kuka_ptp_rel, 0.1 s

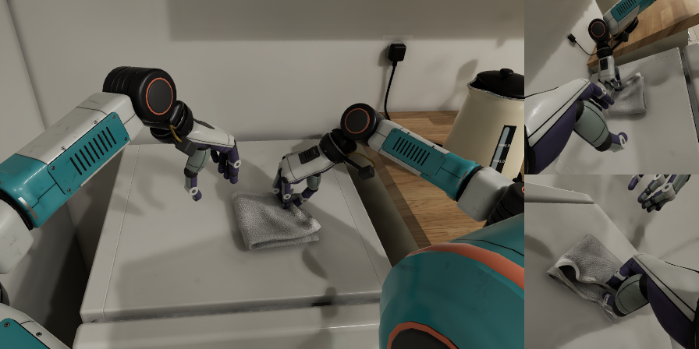R joints 92 9 -77 46 112 -67 -65, 679 70 24, 10 12 -99, -5 99 11, 7, tips 16 38 121, 21 59 122, 4 61 123, -13 56 120, -28 57 108. L joints 116 59 -93 94 111 -66 -18, 578 227 156, 0 0 -100, -61 79 0, 59, tips 15 -11 122, 21 -85 123, 4 -85 123, -13 -86 119, -28 -86 105. Torso joints 275. Camera -15 226 603, 80 -11 -58, -11 -99 3

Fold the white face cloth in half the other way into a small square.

R: PTP_REL {A1 0.91, A2 -0.73, A3 -0.92, A4 -0.69, A5 -0.95, A6 -1.08, A7 0.89}
R: GRIP(15.2)
R: SET_thumb({thumb_x 0.0, thumb_y -5.4, thumb_z 0.1})
R: SET_index({index_x 1.0, index_y 5.1, index_z 1.0})
R: SET_middle({middle_x -0.8, middle_y 4.1, middle_z 0.1})
R: SET_ring({ring_x 0.0, ring_y 5.2, ring_z 0.0})
R: SET_little({little_x -0.1, little_y 3.2, little_z 0.0})
L: GRIP(59.6)
